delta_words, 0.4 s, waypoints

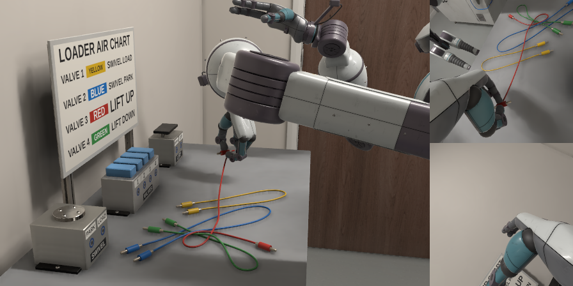R 100 39 1356, -83 -13 -54, -51 -23 83, 119, tips 21 -14 152, 30 130 154, 6 130 155. L 32 421 1259, -33 87 35, -61 -49 63, 0, tips 24 -45 133, 27 -70 135, 9 -56 79. Camera 488, 0 30 96, 100 0 0

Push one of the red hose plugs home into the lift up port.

R right 0 tipaway 0 L left 11 down 4 away 59 tipnear 5 cw 17 tipright 1 open 1t503481490i504519489m500500500
